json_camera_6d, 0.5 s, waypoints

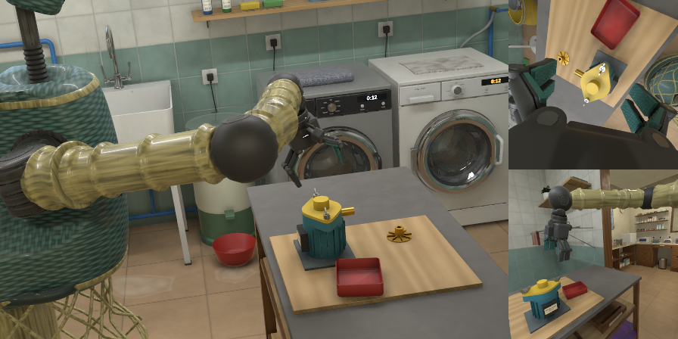R 160 5 1779, 39 80 45, -89 46 -5, 112. Camera 934, -9 -93 -36
{"arm": {"position": [0.160, 0.005, 1.779], "rotation": [0.247, 0.375, -0.894, -0.886, 0.460, -0.052], "gripper": 0.112}}

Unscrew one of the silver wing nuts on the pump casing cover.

{"arm": {"position": [0.167, 0.026, 1.791], "rotation": [0.217, 0.381, -0.899, -0.923, 0.379, -0.062], "gripper": 0.072}}
